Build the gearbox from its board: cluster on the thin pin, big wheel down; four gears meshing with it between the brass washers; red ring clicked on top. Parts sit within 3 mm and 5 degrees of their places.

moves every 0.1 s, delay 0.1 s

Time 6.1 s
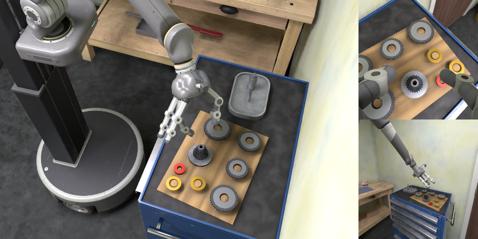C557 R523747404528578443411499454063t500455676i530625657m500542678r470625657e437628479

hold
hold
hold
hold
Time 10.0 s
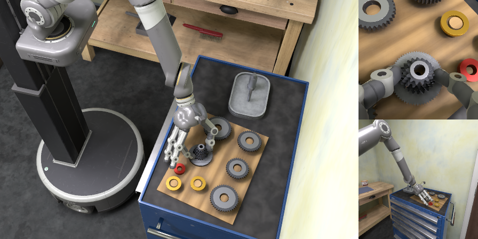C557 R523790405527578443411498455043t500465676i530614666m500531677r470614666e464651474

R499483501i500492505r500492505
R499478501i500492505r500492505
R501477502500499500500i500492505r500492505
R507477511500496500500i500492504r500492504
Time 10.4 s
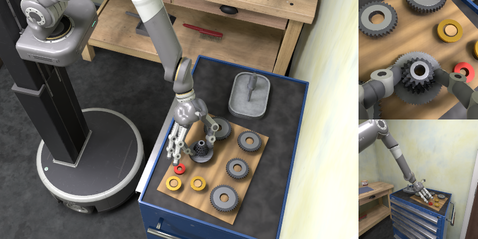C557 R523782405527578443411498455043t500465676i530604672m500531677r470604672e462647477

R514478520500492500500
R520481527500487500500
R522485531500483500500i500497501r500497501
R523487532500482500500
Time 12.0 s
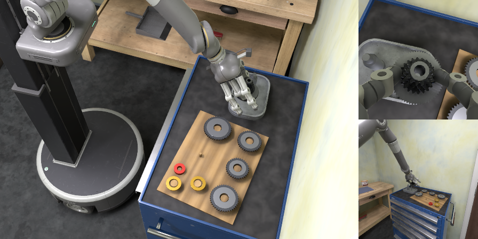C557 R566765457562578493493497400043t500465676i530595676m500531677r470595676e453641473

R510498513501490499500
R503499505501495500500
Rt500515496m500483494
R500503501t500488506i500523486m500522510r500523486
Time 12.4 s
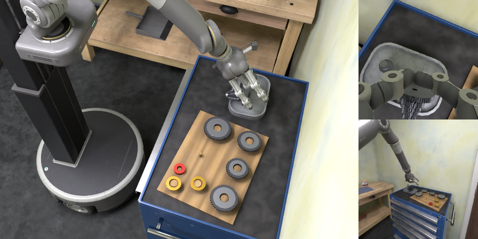C557 R570765462563578501506497400000t500484670i530595676m500503667r470595676e455643470

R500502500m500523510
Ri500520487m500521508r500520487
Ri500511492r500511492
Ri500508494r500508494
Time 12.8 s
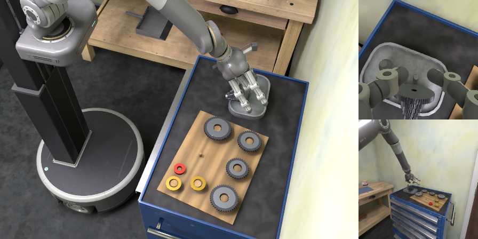C557 R570765462563578501505498400028t500473675i530618662m500524677r470618662e455644469

R498500500t500494500m500506500
R494501500498501498500t500486500m500514500
R488503501496502495500t500484500i500501499m500516500r500501499
R478507503495504492500t500488500
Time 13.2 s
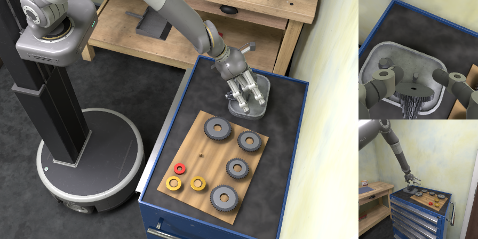C557 R568766462564576499504495400046t500464676i530624657m500534678r470624657e454643468

R472511504493505490500e485506466
R471515505492505489500e495510477
R473522508493505489500e507515486
R479526507493505488500e517524488
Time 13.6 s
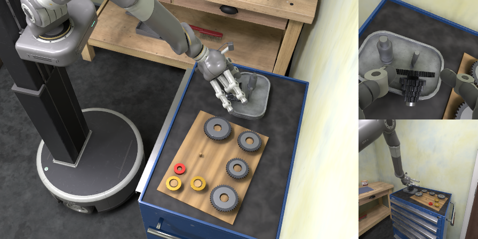C557 R557771464574566486495484401063t500456676i530625657m500542678r470625657e449646456

R486527504493505489500e523532488
R494521502495504492500
R499514502496502495500
R500507501
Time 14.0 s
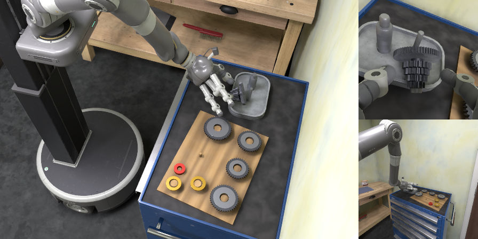C557 R552781465581553476487477404063t500456676i530625657m500543678r470625657e457657451

hold
hold
hold
R508506497
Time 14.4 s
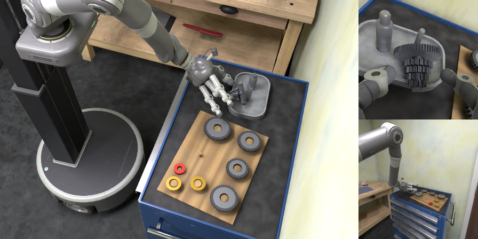C557 R552782465582552475486476404063t500456676i530625657m500543678r470625657e459660451

R515512495
R515512495
R511509497
R506504499500500499500
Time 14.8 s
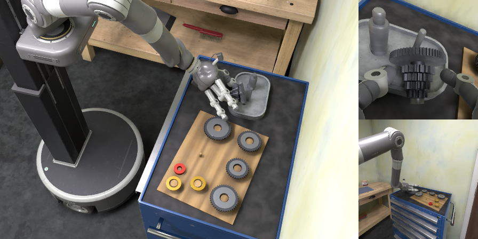C557 R558786463582552475486475404063t500456676i530625657m500543678r470625657e461664450

hold
hold
hold
Rt500504500m500496500
R501499500t500512500m500488500
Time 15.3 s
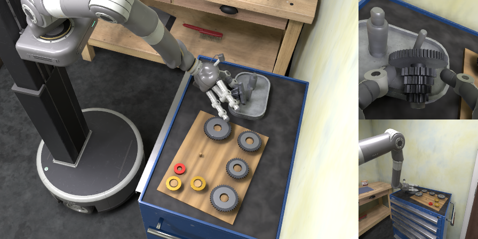C557 R558787463582551475486476404063t500456676i530625657m500542678r470625657e462666450

Rt500512500
Rt500512500m500488500
Rt500501500m500499500
R500500499t500509497i500497503m500487496r500497503
Rt500517494i500493506m500474491r500493506
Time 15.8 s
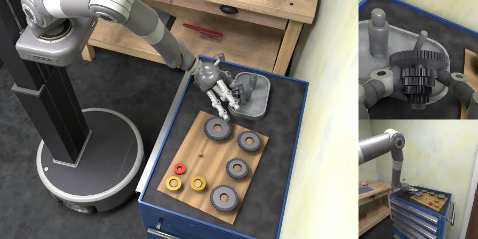C557 R559786464582551475486476404048t500463677i530625657m500534679r470625657e462666450

Rt500525492i500493506m500465487r500493506
Ri500492506m500467488r500492506
Rt500526492i500492506m500467488r500492506
R499497500i500492506r500492506
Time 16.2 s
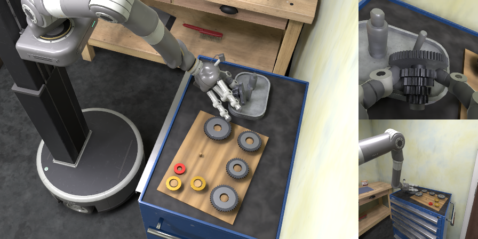C557 R559786463582551475486476404046t500463676i530618663m500532677r470618663e462666450

R498493500i500492505r500492505
R497488500i500492505r500492505
R497484500i500492505r500492505
R495483501i500492505r500492505
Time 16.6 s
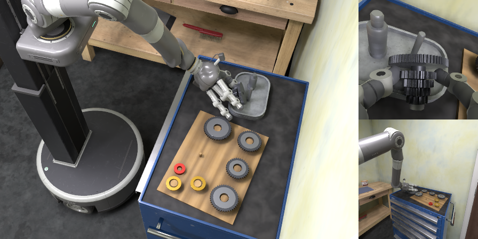C557 R558785463582552475486476404046t500463676i530607670m500532677r470607670e461664450

R493484501500500500500
R491488502502499502500
R490493504504497505500
R489497505506494508500
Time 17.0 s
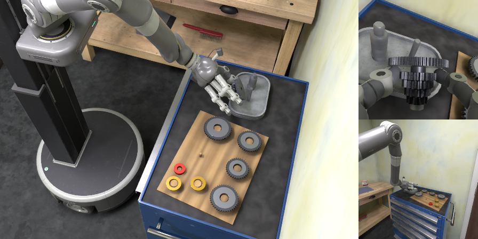C557 R555779464581553476487477404046t500463676i530600675m500532677r470600675e457657452

R489496505507492511500
R488496505507491512500
R488496506507491513500
R488497507506491514500
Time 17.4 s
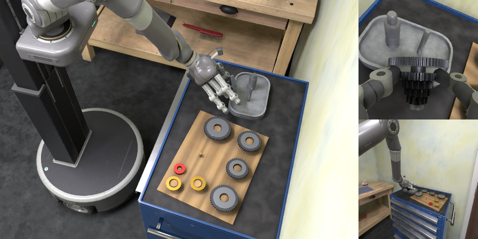C557 R551779466574567491500486401046t500463676i530600675m500532677r470600675e450650452

R488497507505491515500
R488498508504492515500
R489498509504493515500
R490498509502493516500
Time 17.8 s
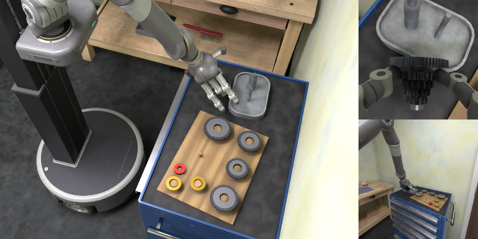C557 R545779470557582506516496401046t500463676i530600675m500532677r470600675e447643459

R491498509501494517500
R492499510500495517500
R493499509498496517500
R494500508497497517500
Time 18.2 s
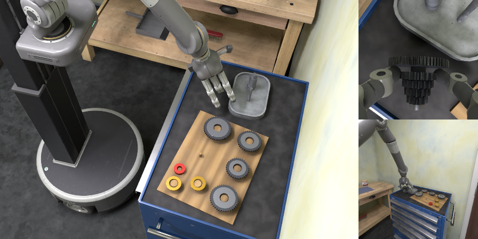C557 R540780475534593513525504403046t500463676i530600675m500532677r470600675e453640474

R495500509496498517500
R495501509495500517500
R496501509494501517500
R497502508494503517500
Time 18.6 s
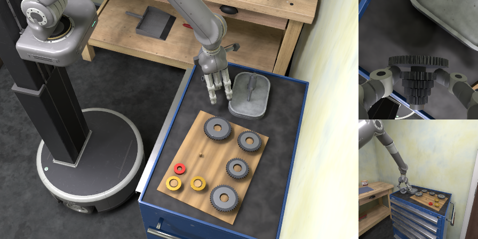C557 R537781478508599509527507404046t500463676i530600675m500532677r470600675e462644487

R498502507493504516500
R499502506493505516500
R499502506493506515500
R500502505493507515500
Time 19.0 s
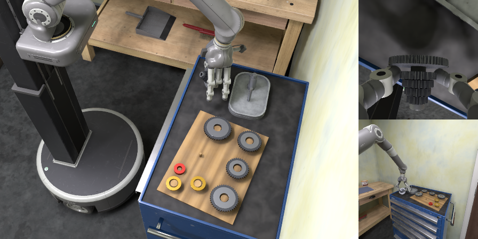C557 R536782482482598501520504402046t500463676i530600675m500532677r470600675e471653496

R500501505494507514500
R501500503495506510500
R500500502496505507500
hold
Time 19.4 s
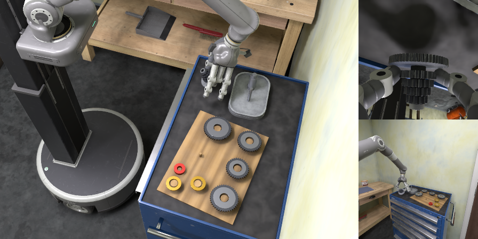C557 R535783483463593495509498400045t500463676i530600675m500532677r470600675e479665501

hold
hold
hold
hold
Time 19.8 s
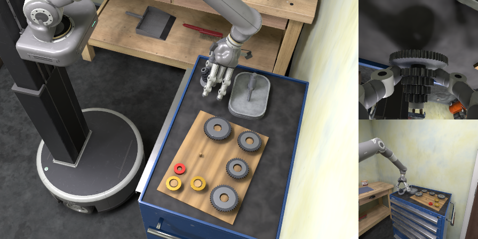C557 R535784484460591494507497400043t500465676i530600675m500532677r470600675e481668502

R498503500501500500500t500523492m500468489
R497507499502501500500t500521494m500472491
R498508499t500519494m500474492
R500507500t500517495m500475492
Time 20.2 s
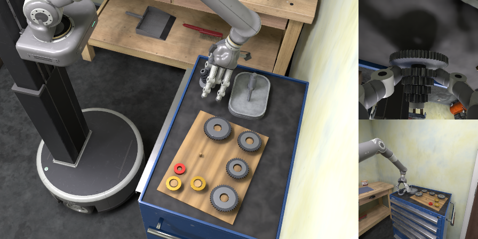C557 R534786484460591496506498400044t500465676i530600675m500532678r470600675e481668501

R502505501t500516495m500476492
R504503501t500515496m500476493
R505503500m500477493
R504504500t500514496m500478493
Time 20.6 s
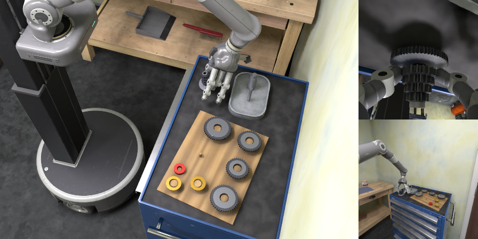C557 R535789484460591496506499400044t500466676i530600675m500533678r470600675e482671501

R504503500
R503503500
R502502500
R502501500
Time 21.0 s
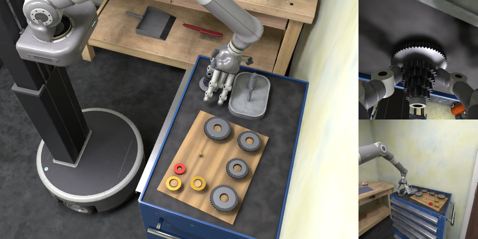C557 R537791484460591496506499400044t500466676i530600675m500533678r470600675e484674501

R501500500
hold
hold
Rt500507498m500489497
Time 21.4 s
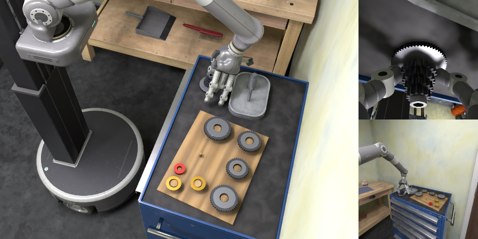C557 R538792484460591497506499400044t500466676i530600675m500533678r470600675e484675500

Rt500499500m500499500
R499499500500500496500t500498500m500501500
R498499500500499492500t500497500m500502500
R497498500501499487500t500496500m500503500
R497497500501499483500t500493500i500507496m500506500r500507496
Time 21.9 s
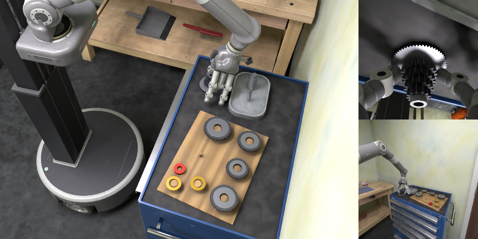C557 R538792484465594497507499400048t500464676i530600675m500536679r470600675e482670500

R497496499501499482500t500493500i500514491m500506499r500514491
R496496500502499482500t500495500i500519487m500503499r500519487
R497497500502499481500i500517488m500501500r500517488
R497497499502499481500i500512491r500512491
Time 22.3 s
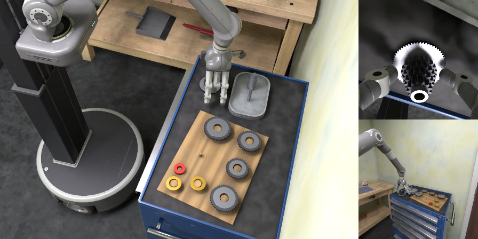C557 R537791484491600499508499400060t500458675i530612667m500541678r470612667e472654499

R497497498502499481500
R497497499502499481500i500503497r500503497
R497498499502498481500
R498498499502498481500i500502498r500503498
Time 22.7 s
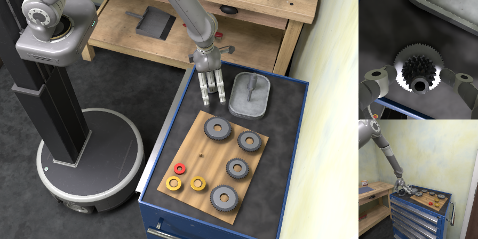C557 R536790484520598501509499400061t500457675i530623659m500541678r470623659e462644493

R498499498502499482500i500504496r500504496
R498500498502499482500r500503497
R499500499501499485500e492505461
R499500499501499489500i500503497
